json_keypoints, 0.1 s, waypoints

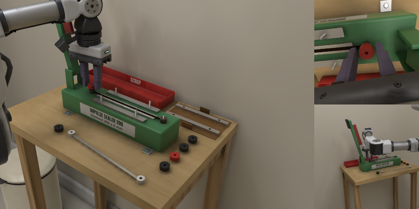R 728 173 92, 0 -1 -100, 4 100 -1, 31. Base. Camera 76 -327 487, 79 36 -49, 43 -90 5
{"arm": {"points": [728.0, 174.4, 212.1, 727.0, 148.2, 92.3, 728.8, 198.7, 91.9]}, "base": [0.0, 0.0, 0.000]}

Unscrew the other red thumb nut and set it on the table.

{"arm": {"points": [727.8, 174.2, 212.2, 727.4, 163.3, 92.2, 728.1, 183.3, 92.1]}, "base": [0.0, -0.3, 0.000]}
